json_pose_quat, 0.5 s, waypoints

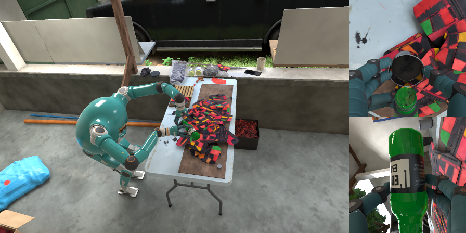R 699 -29 169, 96 28 -6, -9 10 -99, 47, tips 0 -32 145, 12 33 146, -12 31 146. L 622 58 147, 1 0 -100, 76 65 1, 48, tips 0 32 145, 12 -33 146, -12 -34 146. Base. Camera 974 -1140 1312, -24 71 -66, 97 23 -11
{"right": {"position": [0.699, -0.029, 0.169], "rotation": [0.571, -0.555, 0.471, -0.379], "gripper": 0.047, "thumb": [0.000, -0.032, 0.145], "index": [0.012, 0.033, 0.146], "middle": [-0.012, 0.031, 0.146]}, "left": {"position": [0.622, 0.058, 0.147], "rotation": [0.004, 0.420, 0.907, 0.003], "gripper": 0.048, "thumb": [0.000, 0.032, 0.145], "index": [0.012, -0.033, 0.146], "middle": [-0.012, -0.034, 0.146]}, "base": [0.000, 0.000, 0.000]}

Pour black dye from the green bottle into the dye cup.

{"right": {"position": [0.699, -0.029, 0.183], "rotation": [0.564, -0.565, 0.426, -0.426], "gripper": 0.032, "thumb": [0.000, 0.000, 0.133], "index": [0.012, 0.005, 0.138], "middle": [-0.012, 0.006, 0.139]}, "left": {"position": [0.621, 0.058, 0.147], "gripper": 0.034, "thumb": [0.000, 0.024, 0.144], "index": [0.012, -0.026, 0.145], "middle": [-0.012, -0.028, 0.146]}}
